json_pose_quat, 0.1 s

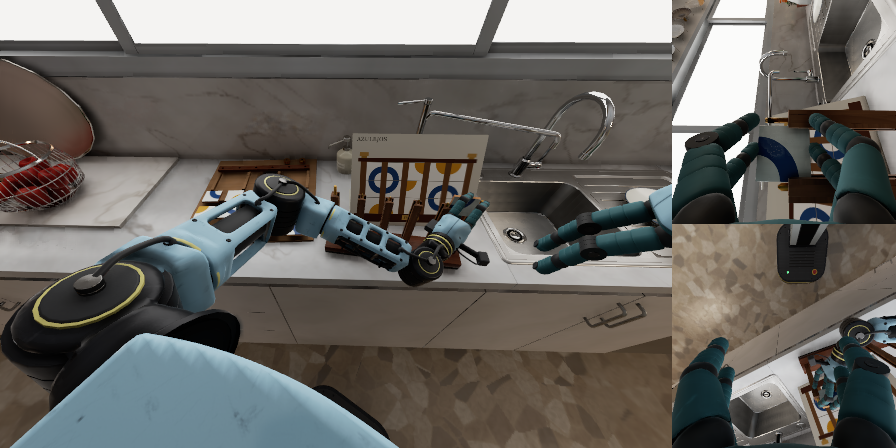R 380 -160 1306, 0 0 -100, 0 100 0, 112, tips 19 -66 131, 19 66 131, -19 66 131, -19 -66 131. L 619 -35 1137, 97 -25 1, 1 0 -100, 51, tips 18 34 131, 19 -33 131, -19 -35 131, -19 35 131. Base. Head 32 49. Camera 121 40 1531, 56 35 -75, 52 -85 0
{"right": {"position": [0.380, -0.160, 1.306], "rotation": [0.001, 0.000, -1.000, 0.000], "gripper": 0.112, "thumb": [0.019, -0.066, 0.131], "index": [0.019, 0.066, 0.131], "middle": [-0.019, 0.066, 0.131], "ring": [-0.019, -0.066, 0.131]}, "left": {"position": [0.619, -0.035, 1.137], "rotation": [0.434, -0.430, 0.558, -0.561], "gripper": 0.051, "thumb": [0.018, 0.034, 0.131], "index": [0.019, -0.033, 0.131], "middle": [-0.019, -0.035, 0.131], "ring": [-0.019, 0.035, 0.131]}, "base": [0.000, 0.000, 0.000], "head": [0.550, 0.849]}

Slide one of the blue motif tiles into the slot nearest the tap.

{"left": {"position": [0.618, -0.035, 1.137], "gripper": 0.060, "thumb": [0.018, 0.041, 0.131], "index": [0.019, -0.041, 0.131], "middle": [-0.019, -0.007, 0.124], "ring": [-0.019, 0.006, 0.123]}}
